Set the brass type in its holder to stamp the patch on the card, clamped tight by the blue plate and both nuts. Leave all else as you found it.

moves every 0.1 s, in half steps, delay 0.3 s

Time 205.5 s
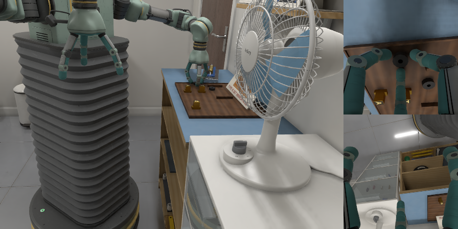C524 R450548425500600500555500584142t500418647i571541647m429541647e392504387 L534592551500600500584500554037t500526646i523487646m477487647e514531618

L498496500
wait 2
Lt500495500i496502500m505503500
L498498500
Lt500495500i496502500
Lt500495500i496502500m505503499
Lt500495500i496502500m505503500
Lt500499500i499501500m501501500
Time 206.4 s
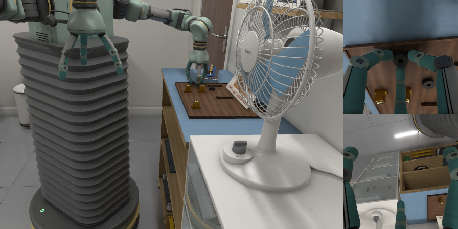C524 R450548425500600500555500584142t500418647i571541647m429541647e392504387 L534592550500600500584500554029t500522646i520488646m481489647e514531618

Lt500496498i494504497m506504497
Lt500492496i489507494m511507494
Lt500489495i486508493m514508492
Li487508493
L498486500
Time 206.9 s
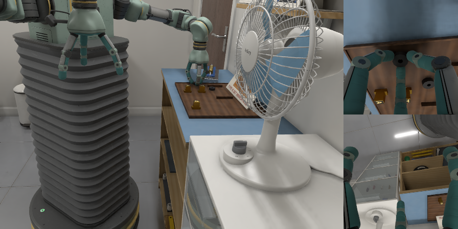C524 R449548425500600500555500584142t500418647i571541647m429541647e392504387 L534592550500600500584500554024t500520647i518489647m483491647e514531618

L498464500m513506493
L501442504500490500500t500490495
L506428513500474500500
L516438529500446500500
L528460545500418500500
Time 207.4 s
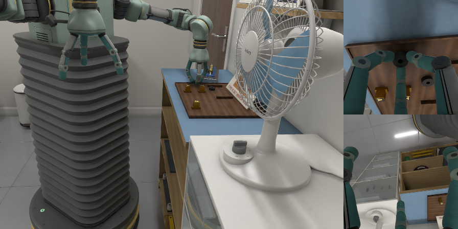C524 R450548425500600500555500584142t500418647i571541647m429541647e392504387 L534589550500600500584500554023t500519646i517489646m484491646e514531618

L536484556500396500500
L541498563500386502500
L541502563500382500500
L541502563500382500500
L540500560500384500500
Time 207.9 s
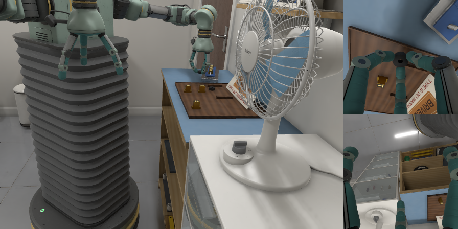C524 R449548425500600500555500584142t500418647i571541647m429541647e392504387 L539580558500600500547500588023t500519646i518489646m484491646e512526622

L538500560500388500500
L534498554500398500500
L529500547500412500500
L523498536500430498500
L514498526500450498500
